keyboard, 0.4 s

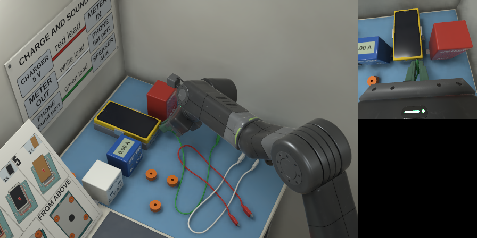R -33 1042 903, -54 80 27, 45 0 89, 8. Camera 1089, 0 75 66, 100 0 0

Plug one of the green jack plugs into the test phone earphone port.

> a4 r1 w1 x8
